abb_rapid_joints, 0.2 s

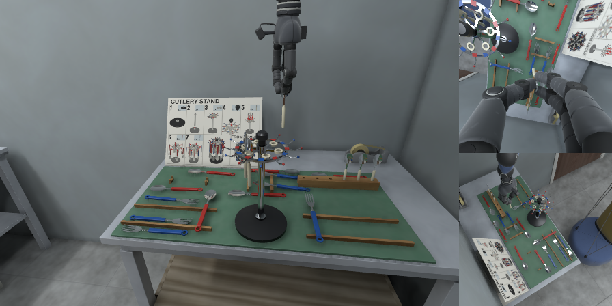R joints 108 47 -120 99 -72 9 129, 787 -365 366, 1 0 -100, 98 20 1, 0, tips 0 -8 176, 15 8 178, -15 9 178. Torso joints 897. Base. Camera 76 -320 504, 88 16 -44, 15 -99 -5
MoveAbsJ [108.3,47.0,-120.0,99.2,-71.6,8.6,129.1], vmax, fine, tool0;
g_MoveTo 0.0;
Set_thumb [0.0,-8.4,176.0];
Set_index [15.2,7.9,178.0];
Set_middle [-15.2,8.9,177.5];
Set_torso [897.1];
Set_base [0.0,0.0,0.0];

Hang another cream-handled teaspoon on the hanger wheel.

MoveAbsJ [110.9,47.0,-118.4,105.8,-73.7,9.6,132.4], vmax, fine, tool0;
Set_thumb [0.0,3.6,170.1];
Set_index [15.2,-2.2,173.9];
Set_middle [-15.2,0.2,173.7];
Set_torso [895.7];
Set_base [0.0,0.1,0.0];
